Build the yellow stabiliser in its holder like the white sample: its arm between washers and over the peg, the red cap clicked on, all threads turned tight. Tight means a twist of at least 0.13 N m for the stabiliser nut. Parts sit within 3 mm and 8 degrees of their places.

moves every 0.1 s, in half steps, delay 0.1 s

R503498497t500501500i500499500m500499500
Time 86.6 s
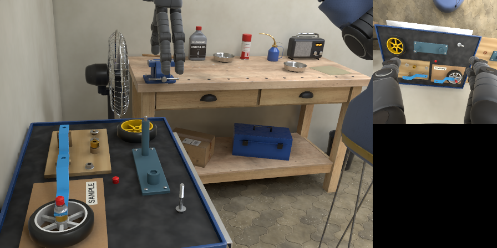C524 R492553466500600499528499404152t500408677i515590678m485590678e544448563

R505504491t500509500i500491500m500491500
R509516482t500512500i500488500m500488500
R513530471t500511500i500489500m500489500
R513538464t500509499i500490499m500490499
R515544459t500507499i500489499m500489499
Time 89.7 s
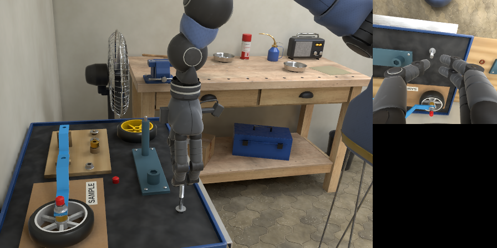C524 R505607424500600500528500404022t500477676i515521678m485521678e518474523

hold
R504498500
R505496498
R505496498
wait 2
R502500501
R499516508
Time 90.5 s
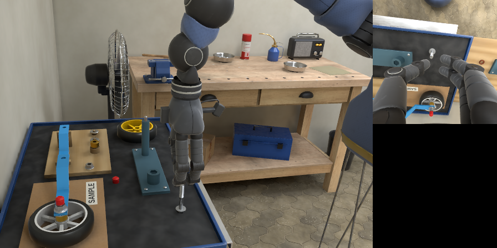C524 R506607424500600500528500404022t500477676i515521678m485521678e518474523

R496534516e490522503
R498550512e486530497
R499552504500500500500
R503540499
R503524497
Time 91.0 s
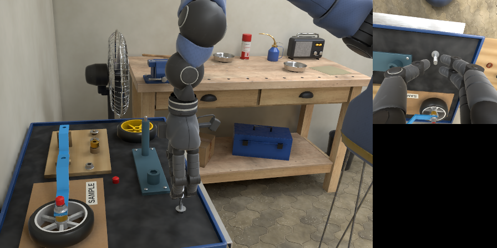C524 R504617427500600500528500404022t500477676i515521678m485521678e516480523

R505510498
R504504500
hold
hold
hold
R501498498
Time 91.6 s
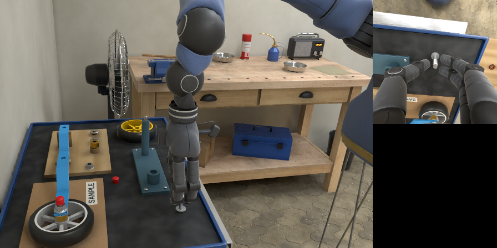C524 R505620427500600500528500404022t500477676i515521678m485521678e515482523

hold
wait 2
Rt500505500i500495500m500495500
hold
Ri500495500m500495500
Rt500505500i500495500m500495500
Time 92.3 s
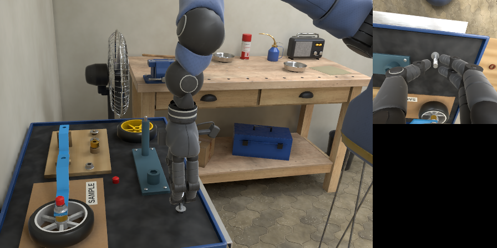C524 R504620427500600500528500404015t500481676i515518678m485518678e515482523

Ri500495500m500495500
Rt500504500i500495500m500495500
Rt500505500i500495500m500495500
Ri500495500m500495500
Rt500499500i500499500m500495500
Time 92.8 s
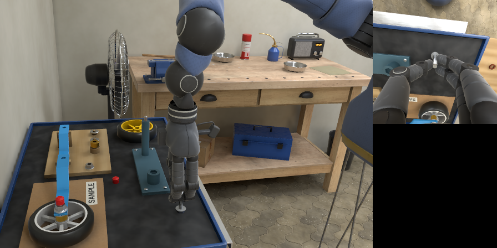C524 R504620427500600500528500404003t500486677i515512678m485512678e515482523

Rt500502499i500497499m500499499
Rt500505498i500496498m500499499
hold
R503494499i500495498m500498499
R503486499
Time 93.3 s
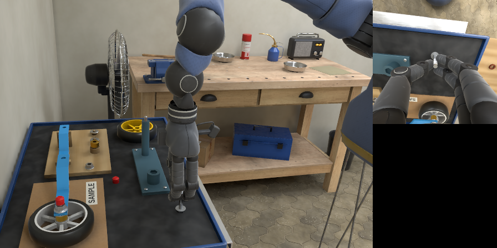C524 R504620427500600500528500404000t500488676i515512679m485508677e515482523

R503480499i500494498
R503474499
R503476499
R503484499
hold
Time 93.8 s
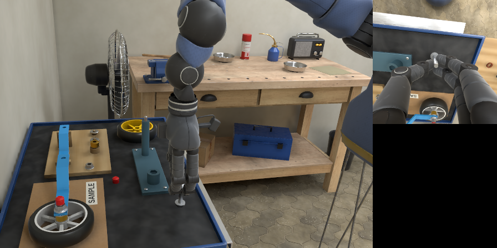C524 R504616427500600500528500404000t500488676i515512679m485507677e516480524

hold
R499472504500496500500e509482505
R491448514501490498500e516468519
R475442540499480497500e517468545
R459458564499468497500e515478563
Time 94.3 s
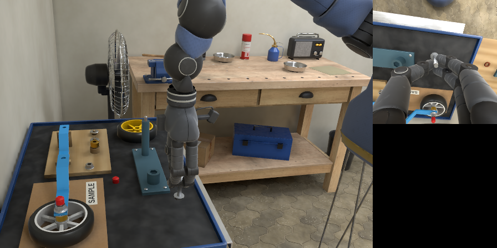C524 R503610428500600500531500405000t500488676i515512679m485506677e518476526

R446476580498462495500e510488570
R445492580498462495500e499514570
R449504573500462496500e490534567
R458514561500464496500e489534547
R475516538501474498500e490526526
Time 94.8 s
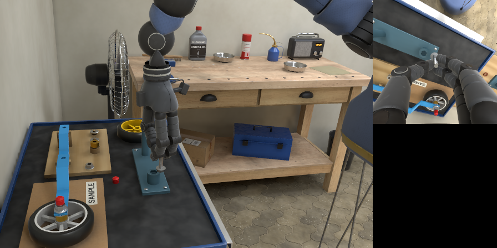C524 R490605447505600498559496419000t500488676i515512679m485506677e520475544

R493514514502486501500e488528510
R502508501502494501500e487530506
R503502499e489526507
R503500499
hold
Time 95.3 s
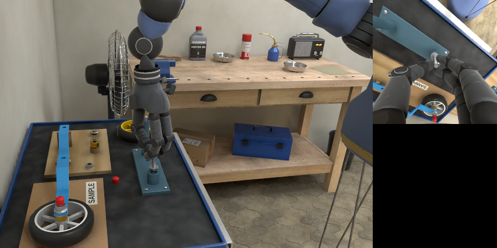C524 R487609453506600499569495428000t500488676i515512679m485506677e517482549

hold
hold
R504498495
R504500495
hold
R503498497
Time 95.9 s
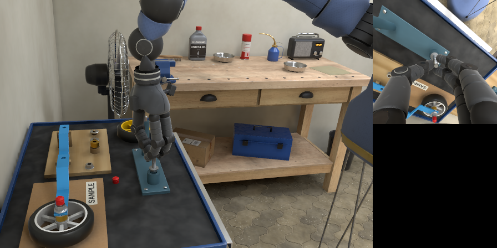C524 R487610452506600499569495428000t500488676i515512679m485506677e517482548

R503496497
hold
hold
hold
R503502499
R503506499
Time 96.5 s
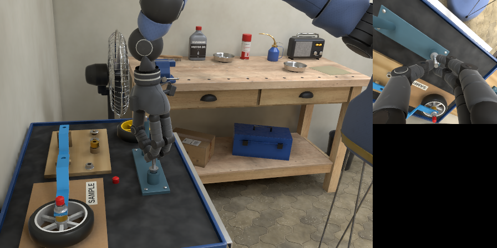C524 R487610452506600499569495428000t500488676i515512679m485506677e517482548

R502508501
R503508499
R503506499
R503506499
hold
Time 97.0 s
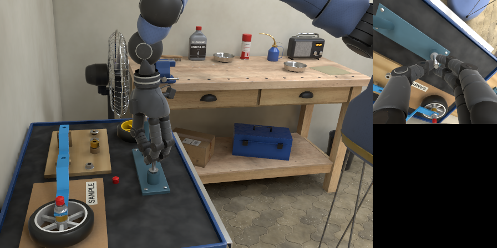C524 R487611452506600499569495428000t500489676i515512678m485506677e516483548

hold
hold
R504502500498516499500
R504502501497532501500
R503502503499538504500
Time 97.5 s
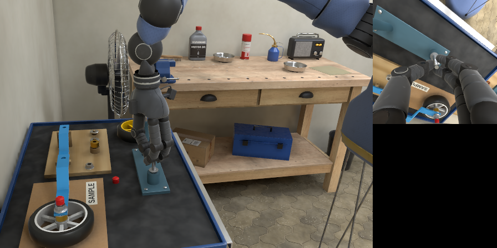C524 R487612452506600498564494423000t500489676i515512678m485506677e516484549

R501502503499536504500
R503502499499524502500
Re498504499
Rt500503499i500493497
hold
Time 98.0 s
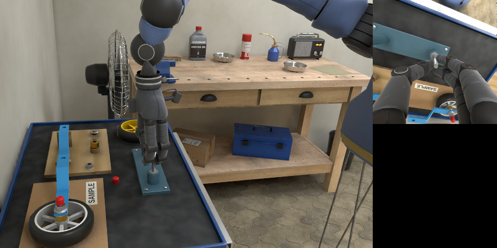C524 R486613453504600496546495412000t500489676i515511678m485506677e515487552

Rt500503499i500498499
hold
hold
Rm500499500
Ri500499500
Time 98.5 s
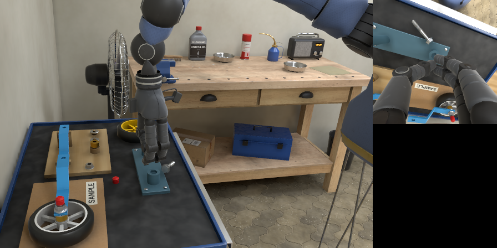C524 R486613453504600496546495412000t500492675i515507676m485507677e516487552

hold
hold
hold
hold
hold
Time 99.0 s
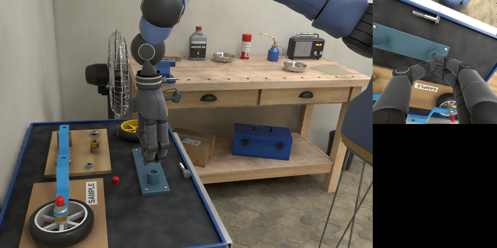C524 R486613453504600496546495412000t500492675i515506677m485506677e516487552

Rt500496502i500504502m500504502
Rt500480508i500519507m500519507
Rt500446509i500545509m500545509
Rt500431503i500571502m500571502
Rt500440495i500556498m500557498
Ri500534495m500535495
Rt500485494i500521493m500520493
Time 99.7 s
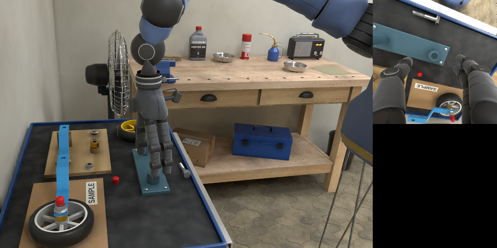C524 R486613453504600496546495412123t500425683i515570685m485570685e516487552

Rt500492496
Rt500496498i500507497
R507498503500492500500t500507499i500494499m500495499
R514502509499480502500t500512500i500488500m500488500
R519504513499472504500t500513500i500489500m500488500
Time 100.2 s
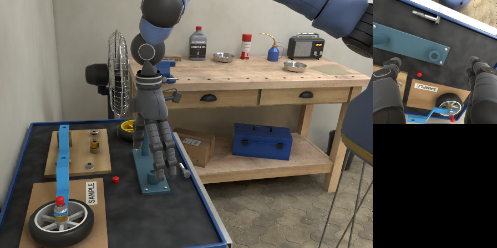C524 R487613453504600496548495413152t500410677i515587679m485588678e516487553

R520504516500470504500t500510499i500490499m500489499
R520502516501470503500t500507500i500490500m500489500
R519502513499470502500t500505500i500489500m500489500e506494513
R519504513499470502500t500505500i500488500m500488500
R520504514499470504500t500507500i500489500m500489500
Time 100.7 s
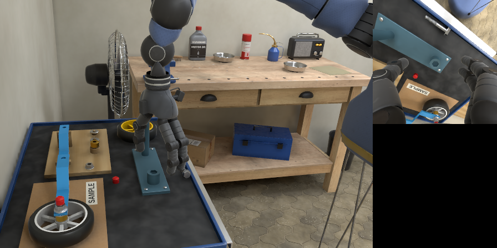C524 R491614457502600497570496428119t500427677i515569678m485568678e517485556

R520504514499470504500t500508500i500489500m500488500
R520504516497470501500t500508500i500489500m500488500
R518504515497470501500t500508500i500489500m500488500
R519504513497470501500t500509500i500488496m500488494e506498517
R519504513499468502500t500509500i500488490m500488488e502506522
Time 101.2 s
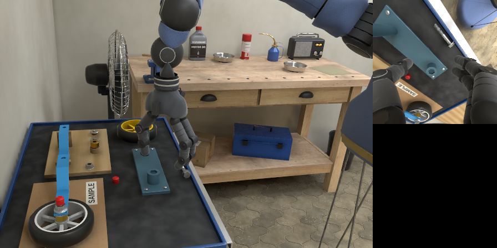C524 R495616461501600495587497450091t500438677i515552678m485551678e519484561

R520504514499470502500t500509499i500488484m500487483e496530533
R520506516497470503500t500509499i500489486m500489487e497536537
R518506515497470503500t500511492i500489491m500490493e501522530
R518506515497470501500t500512488i500489497m500490498
R519506511497470501500t500513484i500494499m500495500
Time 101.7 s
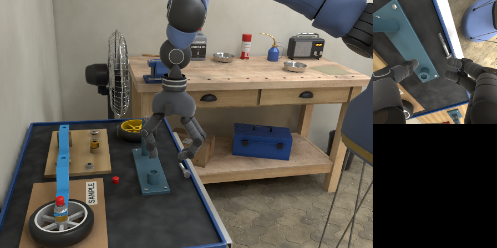C524 R499618466500600493597498477057t500452675i515533661m485531660e520488568

R519506513497470501500t500512489i500495500m500495500
R519506513497470501500t500509494i500495500m500496500
R518508515497470501500t500507498m500496500
R517508513497470501500t500505500e506504519
R515510512497472501500t500505500
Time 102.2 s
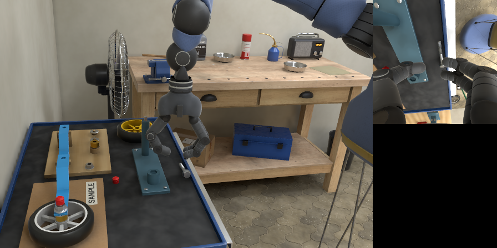C524 R504621469501600491600499504031t500470659i515523660m485523660e521490574

R514512509498476499500t500503500e499520519
R512512509498482499500t500503499i500498499m500498499e495536524
R507512505500490500500t500500499i500499500m500499500e492540521
R506510502t500502499i500498499m500498499e493532512
R504506500t500500501i500501500m500501500
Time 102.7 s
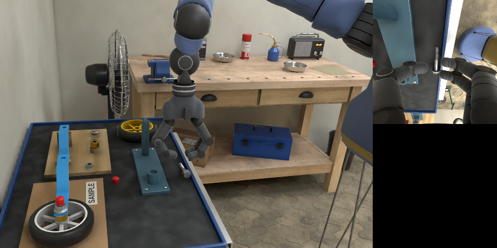C524 R506624472503599490597500523024t500475658i515521660m485521660e521494578

Rt500502500i500499500m500499500
Rt500502501i500501501m500501501
Ri500501500
Rt500501500i500501500
hold
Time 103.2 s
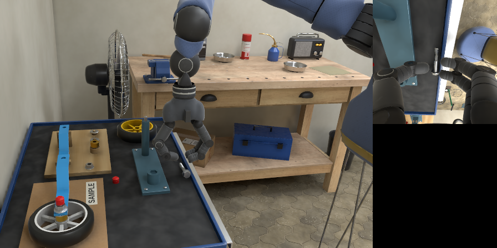C524 R507625472503599490597500523022t500477659i515521660m485521660e520496578

R502504494509500499500
R504514491522498498500
R502522488527498497500
R504524489524500498500
R503520497515500499500
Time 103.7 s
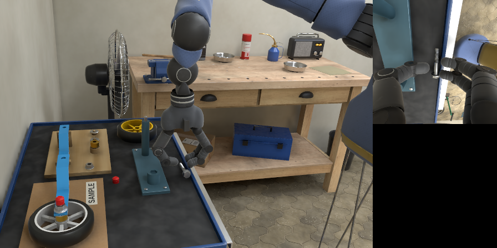C524 R506629471505600504597495524022t500477658i515522660m485521660e516494566

R504514501
R500508500
R495504496
R491502495
R491504495
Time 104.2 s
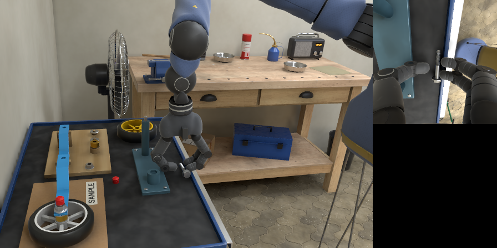C524 R506632471505600508597493524022t500477658i515522660m485521659e514495559

R491504495
R491506495m500501501
R493506495m500501501e497502490
R495506496
R497506497t500497502
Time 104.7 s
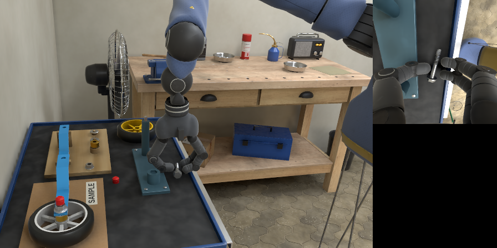C524 R503633470504600508597494523019t500480657i515522660m485521660e513495557

R496508499t500496503
Rt500495503
Rt500494504
Rt500493504
Rt500492505
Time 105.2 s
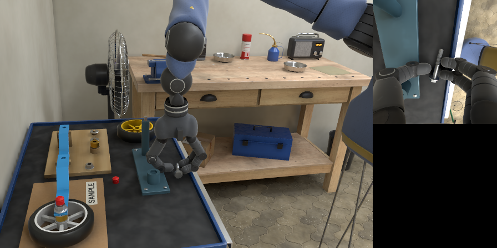C524 R502633470504600508597495524018t500481656i515522660m485522660e513495557

Rt500491505
Rt500490506
Rt500490506
R501504498500502504500t500489506
R503498499497504514500t500489506
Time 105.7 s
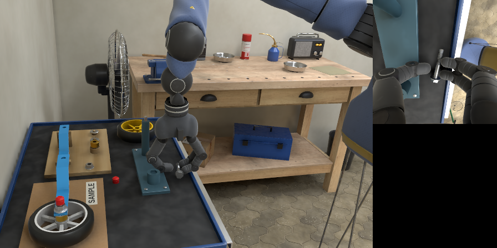C524 R502633470503600508597495523019t500480657i515522660m485522660e513495557

R503496499497508514500t500489506
R500498500499510508500
R496500500499510502500t500495502
R494500500500510500500t500497502
R493500502501512498500t500497501
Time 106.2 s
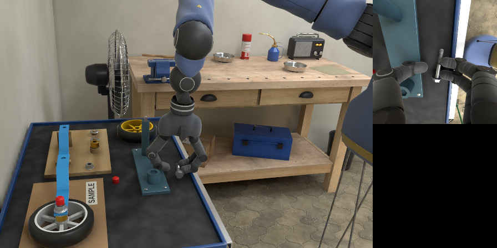C524 R502632470495600506599504516026t500473661i515522660m485522660e514494559

R493502502501512498500t500498501
R496488500501510498500t500498501
R500468500498508499500t500499501
R507454498493510495500t500501500e516484532
R513454500489514494500t500504498
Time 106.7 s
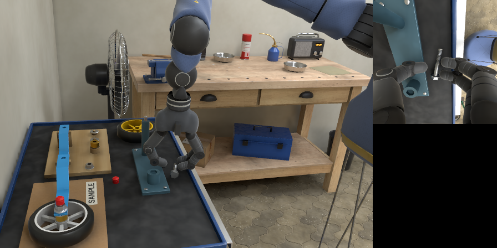C524 R500628470496600505600503507027t500472661i515522660m485522660e515494561

R510464502489514494500t500504498
R504480500
R503492497
hold
hold
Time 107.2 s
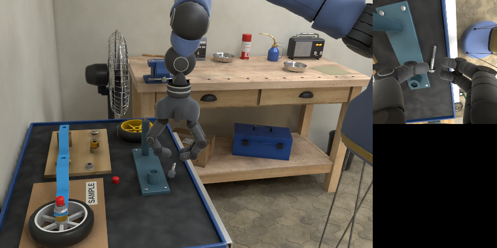C524 R502622470500600500600500500023t500476659i515522660m485522660e518492568

hold
R503498499500498500500
R501498496500484500500
R500500494499470502500
R501500492501462503500
